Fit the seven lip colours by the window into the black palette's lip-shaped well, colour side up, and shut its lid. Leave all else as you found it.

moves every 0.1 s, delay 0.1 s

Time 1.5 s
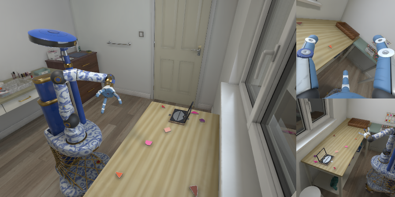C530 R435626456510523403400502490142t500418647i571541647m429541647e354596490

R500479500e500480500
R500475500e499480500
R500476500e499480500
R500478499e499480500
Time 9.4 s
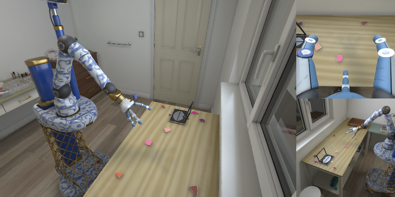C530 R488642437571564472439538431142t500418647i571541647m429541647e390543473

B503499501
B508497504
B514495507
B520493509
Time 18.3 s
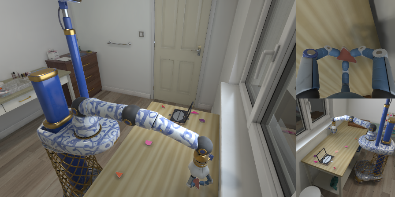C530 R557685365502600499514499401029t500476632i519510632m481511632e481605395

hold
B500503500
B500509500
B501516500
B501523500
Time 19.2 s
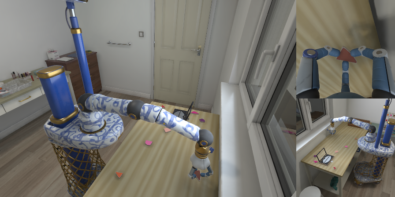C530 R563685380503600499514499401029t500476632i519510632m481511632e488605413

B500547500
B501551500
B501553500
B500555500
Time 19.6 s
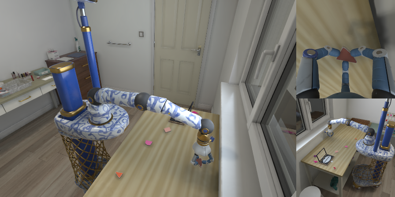C530 R571685401502600499514499401029t500476632i519510632m481511632e497605433

B500557500
B501557500
B501556500
B500554500
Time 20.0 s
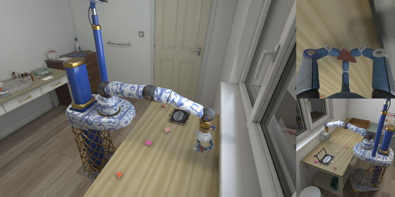C530 R582685427502600499514499401029t500476632i519510632m481511632e506605457

B500552500
B501549500
B501545500
B500541500
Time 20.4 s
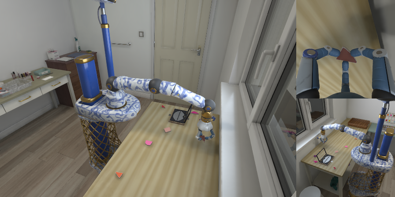C530 R590685447502600499514499401029t500476632i519510632m481511632e514605477

B500536500
B500531500
Ri495499498 B500525500
B500518500
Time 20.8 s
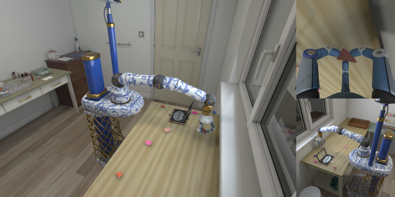C530 R595685459502600499514499401029t500476632i519510632m481511632e519605490

Rm505499498 B500512500
hold
hold
hold
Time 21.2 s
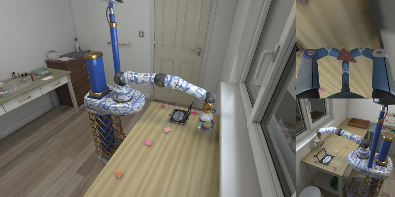C530 R596685464502600499514499401029t500476632i519511633m481511633e521605493

hold
hold
R493498500500493500500
R485497501500485500500
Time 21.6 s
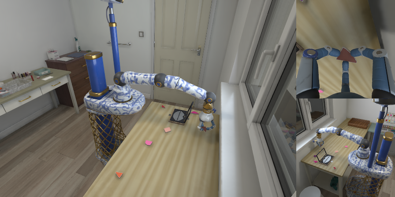C530 R596685463502600499515499401029t500476632i519511633m481511633e520602492

R477495503499480500500
R469494505499477500500
R461493509500474501500
R456494513500472501500
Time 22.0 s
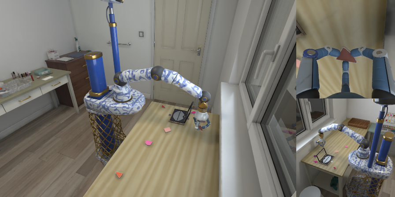C530 R584683465503600499546498411029t500476632i519511633m481511633e510584489

R456495519500470501500
R457496523500468501500t500501500
R459498527500467502500e474472499
R461499531500466502500e477476501
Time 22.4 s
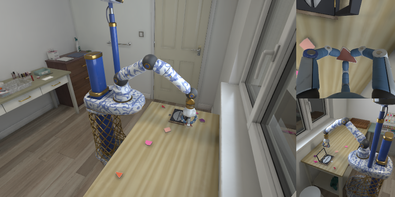C530 R562681475502600499585497447029t500476632i519511633m481511633e498568488

R465499535500466502500e481479504
R470499538500466501500
R477500543500465501500
R486500547500465502500
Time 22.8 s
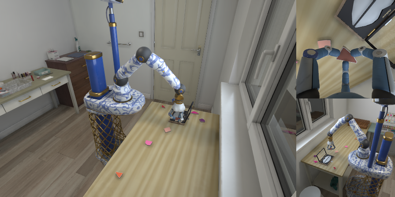C530 R549681492502600499600498497029t500476632i519511633m481511633e491559492

R499500548500467502500
R509500547500469501500
R517501545500470501500
R522502543501471501500e521515506
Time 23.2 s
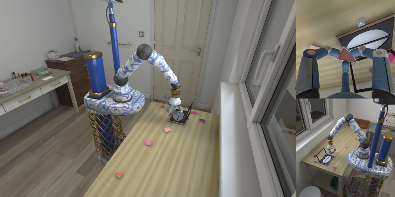C530 R550681510501600499592500540029t500476632i519511633m481511633e497560498

R525505542501474500500e524519506
R524510538500477500500e525521509
R518517529500479500500e524522507
R511522519501482500500t500501499
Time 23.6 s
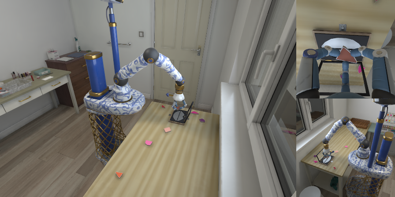C530 R562686529499600500566501575029t500476632i519511633m481511633e508569501

R505520509501490499500
R501516502500497499500
R500508500
R500502500
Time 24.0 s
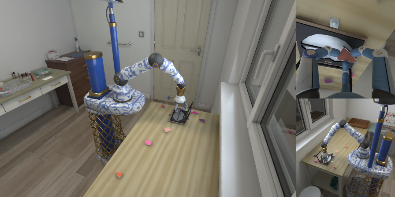C530 R563693531500600500559500581029t500476632i519511633m481511633e512574501

hold
hold
hold
R495501497501500502500
R492502494502500503500
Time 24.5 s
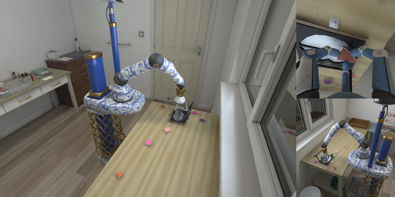C530 R562693530498600501559500581029t500476632i519511633m481511633e512575501

R494503495502500502500
R498504498
R500505500
R500505501
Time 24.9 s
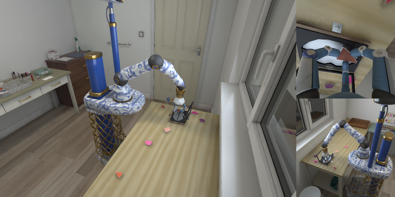C530 R561695530497600502559500581029t500476632i519511633m481511633e512576499

R500505501
R500505501
R501503501t500501500
R501501501
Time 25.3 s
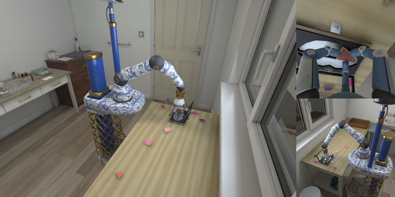C530 R561697530497600502559500581029t500476632i519511633m481511633e513577499

R502500502
R502500502
R501500502
R501500502
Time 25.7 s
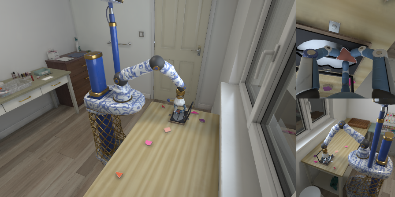C530 R562697531497600502559500581029t500476632i519511633m481511633e513577500

Rm505499498
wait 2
Ri497500499m502500499
Rt500499500i499500500m500499500
Ri501500500m499500500
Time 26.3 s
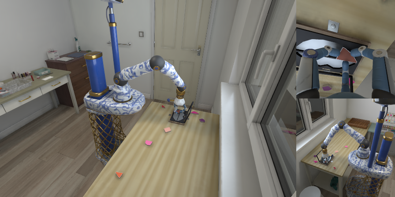C530 R562697531497600502559500581029t500476632i519511633m481511633e513578500

R500498500t500498500i502501500m498501500
R500494500t500497500i502502500m498502500
R500489501500501500500t500497500i503502500m497502500
R500483502498506500500t500495500i506503500m495504500
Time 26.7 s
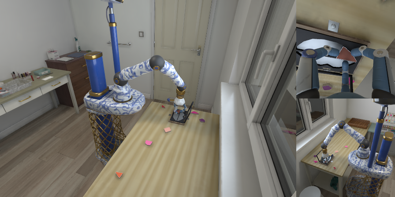C530 R562695531497600502559500581034t500473632i521512633m479512633e512576500

R502478505496511501500t500497500
R506476516495517501500i503502500
R509479526493522500500
R513487534491525499500e510498539
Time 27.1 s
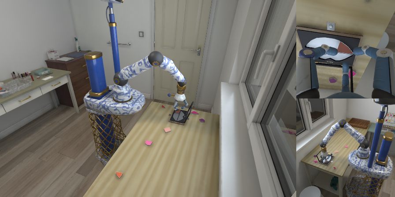C530 R564686536496600497575505566044t500470632i526515633m474515633e512570510

R517494537491528498500
R525499532490530497500
R533500524489531496500
R538501512489531495500
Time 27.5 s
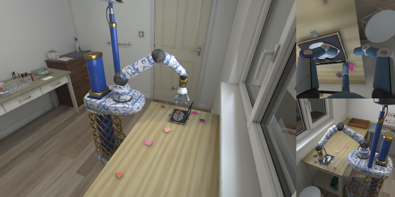C530 R573683550495598483596509527044t500470632i526515633m474515633e520576529

R541501501489531493500
R541501492489530492500
R541502486489529491500
R536506479490527490500
